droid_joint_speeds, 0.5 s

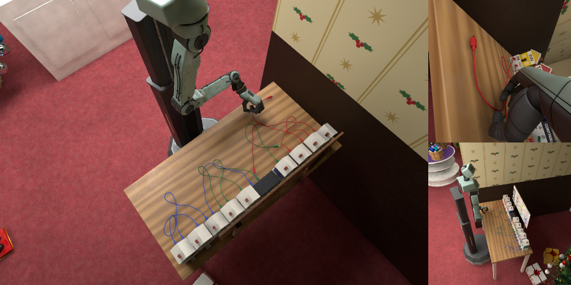R joints -77 -21 102 -53 -78 57, 304 190 24, 29 -39 -88, 91 38 13, 13, tips 22 33 129, 23 78 130, 8 52 87, -13 50 78. Torso joints 788. Base. Camera 637 -549 1485, -26 28 -92, 80 60 -4

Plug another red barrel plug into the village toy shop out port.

[0.04, 0.03, -0.06, -0.01, 0.06, 0.00, 0.84, 0.000, -0.001, -0.003, 0.000, 0.000, 0.000, 0.000, -0.001, 0.005, 0.000, 0.000, 0.000, 0.000, 0.000, 0.000, 0.000]
